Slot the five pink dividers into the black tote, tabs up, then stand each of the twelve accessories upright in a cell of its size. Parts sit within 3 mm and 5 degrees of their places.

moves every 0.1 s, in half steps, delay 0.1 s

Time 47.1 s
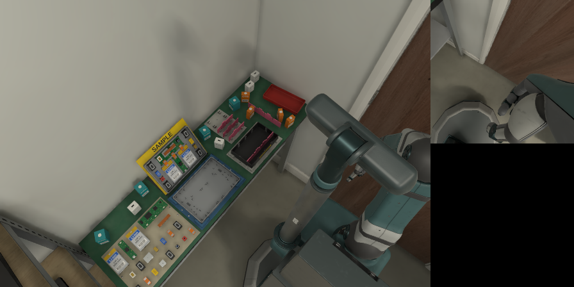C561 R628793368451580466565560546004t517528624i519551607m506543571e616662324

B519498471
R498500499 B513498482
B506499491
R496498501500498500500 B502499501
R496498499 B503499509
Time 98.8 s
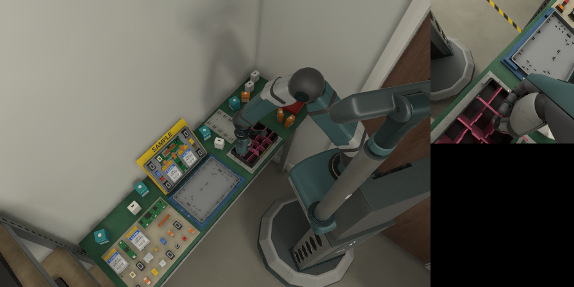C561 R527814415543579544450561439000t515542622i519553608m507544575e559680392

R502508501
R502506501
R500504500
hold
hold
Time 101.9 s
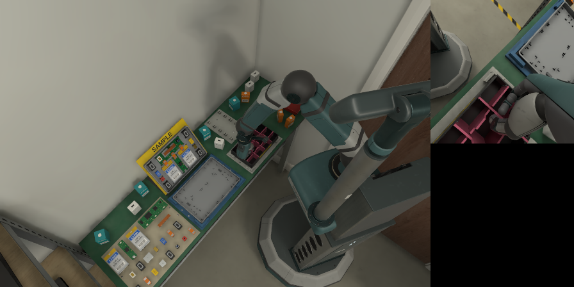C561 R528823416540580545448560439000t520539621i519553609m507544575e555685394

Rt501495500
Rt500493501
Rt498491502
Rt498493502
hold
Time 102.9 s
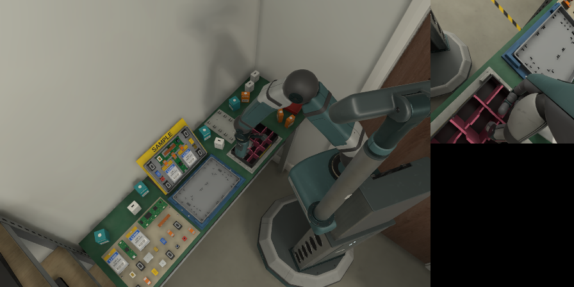C561 R523816417537580547451560437006t518528623i519554609m507544575e557682392

R467450516500486500500t499501500
Rt499501500
Rt499501500
R500500500
R500500500
Rt514507499i499507504m500499505
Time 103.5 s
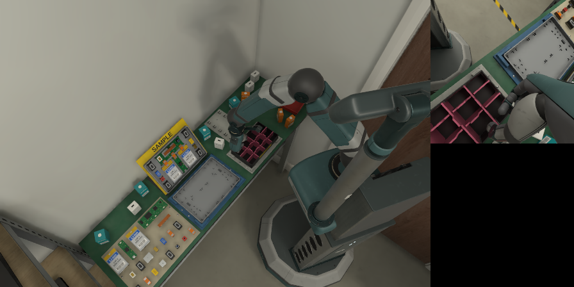C561 R519810419534580550455560434005t517529623i519554609m507544575e559680391

Rt537523492i496537512m498509530
Rt547541478i501569503m495552550
Rt535554462i505575485m496595531
Rt501556457i510551477m500593499
Rt489538469i508522484
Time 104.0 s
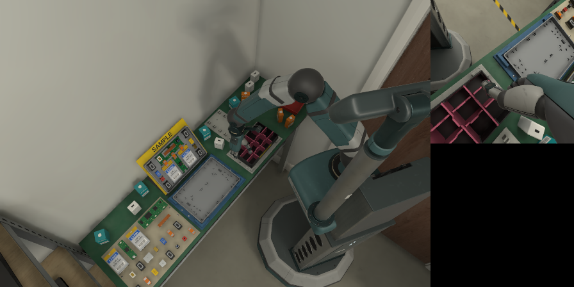C561 R519810419534580550455560434032t569585589i522635605m502629621e559680391

Rt493517485i505503497m502519487
Rt498505494i501490507m501505495
Rt502498502i498470514m501484508
Rt501496504i497453508m501457512
Rt507492506i498458498m500445504
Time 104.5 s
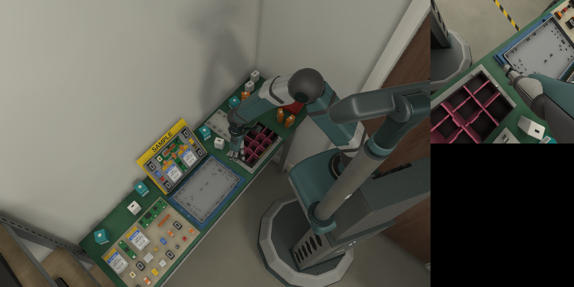C561 R519810419534580550455560434003t561601576i524610613m505628617e559680391

Rt503496504i499471491m500460496
Rt502497503m500480494
Rt502498501m500493497
Rt501499500m500496497
Ri500487493m500483490
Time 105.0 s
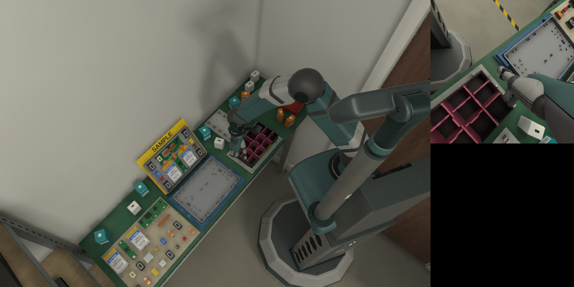C561 R519810419534580550455560434000t565595580i523581605m505585612e559680391

R497498501
R492496504500498500500m500490494
R481496506500494500500t499500500m500497498
R471498509500490500500t498501500i499497498m500496497
R466498511500488500500t497501499i499496497
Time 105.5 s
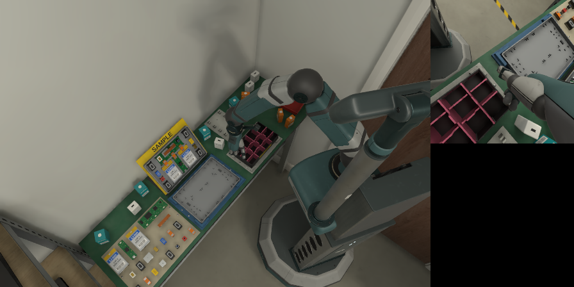C561 R515810420532580551457560432000t564596580i523568597m505569602e557681391

R468498512500488500500t501500500i500498499m500498499
R478500509500490500500
R488500504t502499500
hold
hold
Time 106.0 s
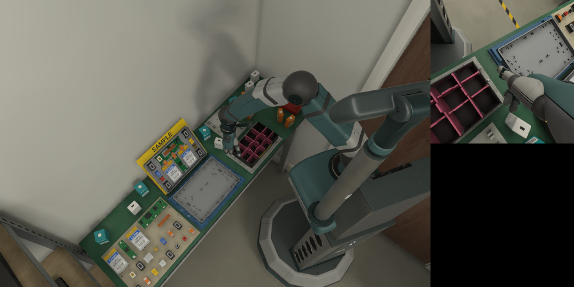C561 R510809422529580553462560430000t564596580i523565596m505567601e555683392

R500500500
hold
Rt506493503
Rt502492504
Rt504490504
Rt521475507
Rt525471506
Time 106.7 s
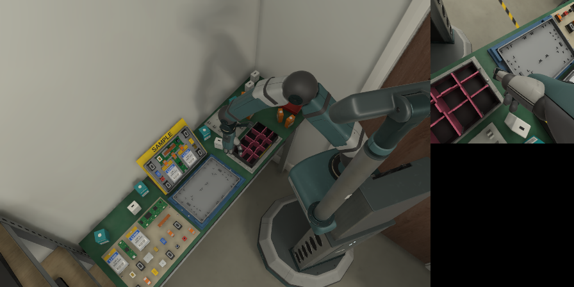C561 R510809422529580553462560430000t573583585i523565596m505567601e555683392

Rt522469505
Rt512471504
Rt508474504
Rt505475502
Rt503475502
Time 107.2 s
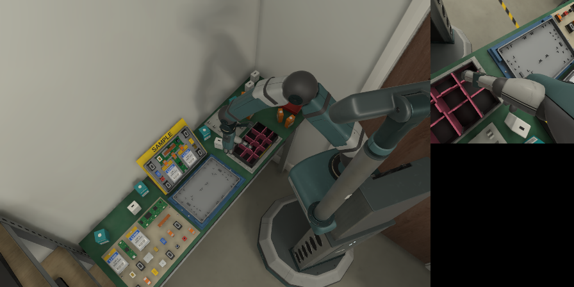C561 R510809422529580553462560430013t597538593i523565596m505567601e555683392

Rt499478504
Rt497480503
Rt493476504
Rt492474503
R497500501500498500500t493481503
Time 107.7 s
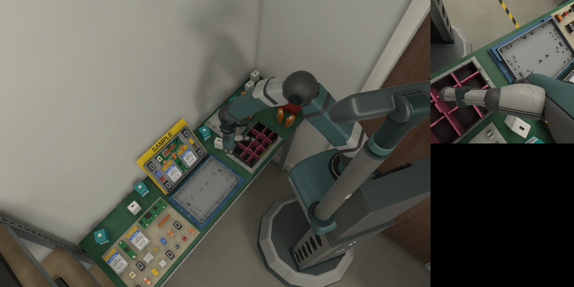C561 R510809422529580553462560430049t592502599i523565596m505567601e555683392

R495500502t491489504
R488500504500496500500t488494507
R483500507500494500500t487496508
R478500509500492500500t485496509
R473500510500490500500t483497509
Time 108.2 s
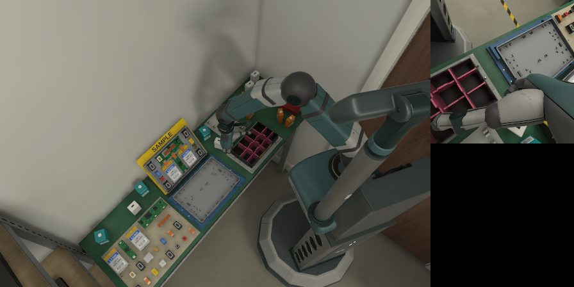C561 R506809424527580554465560428062t574489608i523565596m505567601e554685393

R471500509500490500500t482498508
R473500510500490500500t483499507
R473500512500492500500t483499505
R473500512500492500500t481499505
R473500512500490500500t482500504
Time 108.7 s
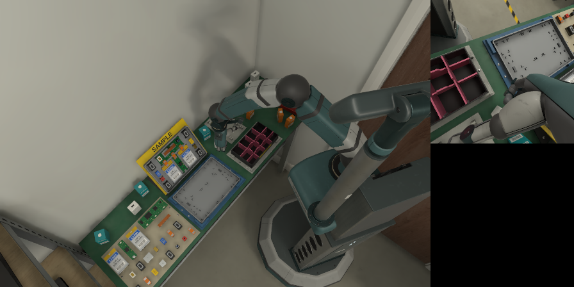C561 R499809426522580556472560425065t546486620i523565596m505567601e550689394

R473502512501490503500t482500503
R476512508499492502500t482501502
R478522507500494500500t482501501
R485528505500494500500t487501500
R492528504
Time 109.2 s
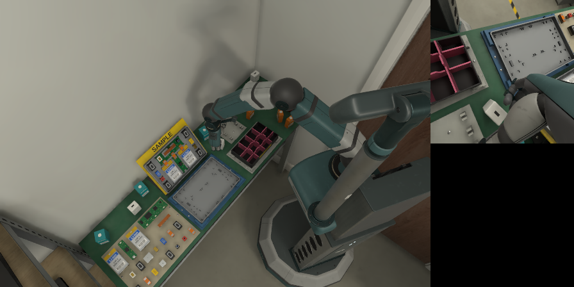C561 R493813428518580557477560424064t518487623i523565596m505567601e546695395

R497518501
Rt499500500
hold
hold
Rt499517502
Rt498523503
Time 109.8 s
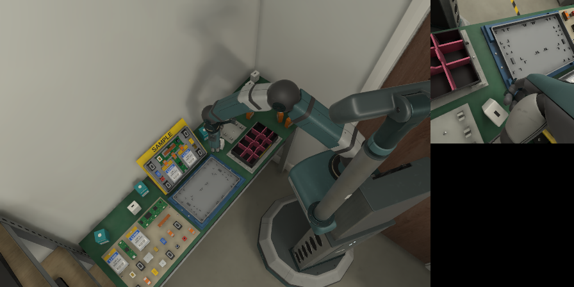C561 R492816429517580558477560423060t515491624i523565596m505567601e545696395

Rt499522502
Rt501519499
hold
hold
hold
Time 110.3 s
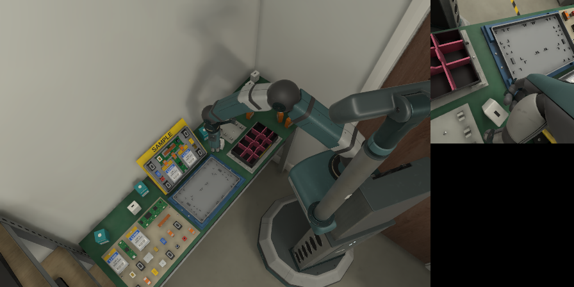C561 R492816429517580558477560423031t515520624i523565596m505567601e545696395

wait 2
R499514502
R499526502500502500500
R499532502
R499528502
R503520503
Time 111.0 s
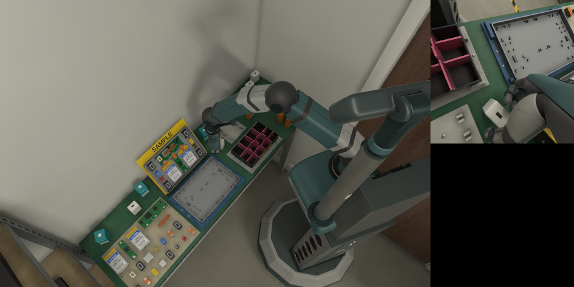C561 R492821429518580557476560424031t515520624i523565596m505567601e543700396

R502512505500502500500
R502506505
hold
hold
hold
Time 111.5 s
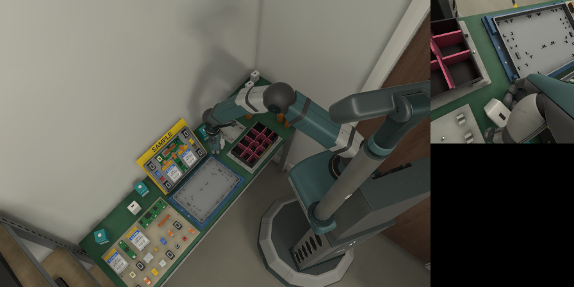C561 R492823430519580557476560424031t515520624i523565596m505567601e543701397

Rt498504500
Rt498508499
Rt499509498
Rt500509498
Rt501509498
Rt501509498
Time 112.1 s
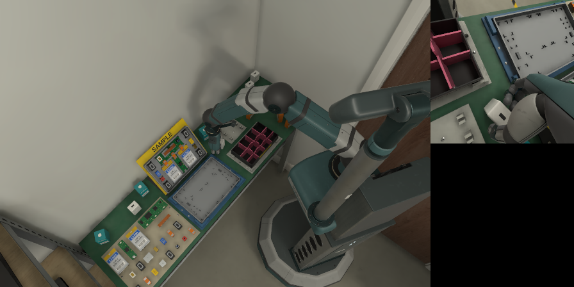C561 R492823430519580557476560424023t514528623i523565596m505568601e543701397

Rt501509497
hold
Rt500507498
hold
hold
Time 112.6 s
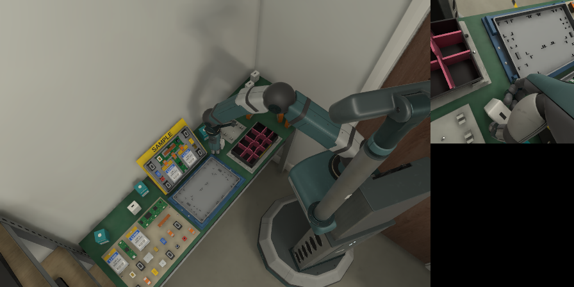C561 R492823430519580557476560424022t514530622i523566596m505569601e543701397

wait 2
R500500500
R500498500
R500494500
R500490500
R500486500t501506498
R500476500
R504452501500502500500
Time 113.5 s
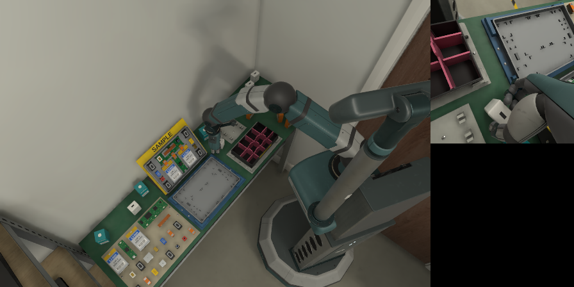C561 R492821430519580557476560424022t515531622i523566596m505569602e544699397

R510430501500510500500
R532422507500532500500
R559434512500556500500
R587458518500582500500
R605480522500600500500
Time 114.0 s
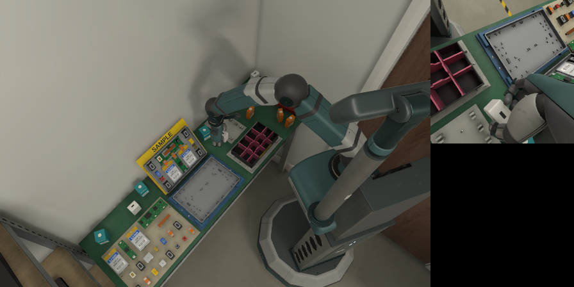C561 R502805431534580550455560434022t515531622i523566596m505569602e555686396

R610494526500610500500
R613498527500614500500
R618500527500618500500
R618500527500618500500
R608502525500610500500
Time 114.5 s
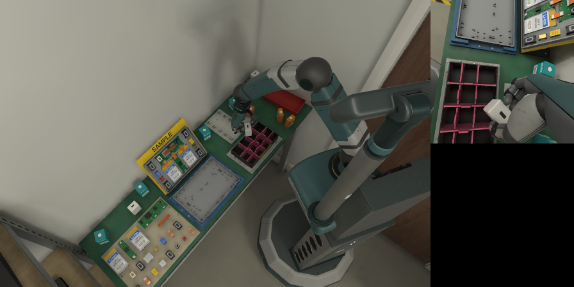C561 R532803436560580498420560504022t515531622i523566596m505569602e570677403

R595506521500596500500
R563514514500564500500
R532520507500534500500
R509516503
hold
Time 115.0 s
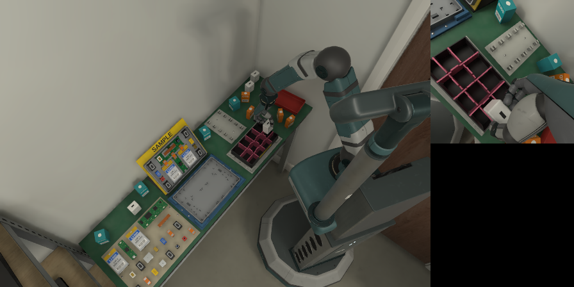C561 R549807439547580464437559550022t515531622i523566596m505569602e578675407

hold
hold
R497502497505492504500
R496506494508488507500
R495512496507490505500
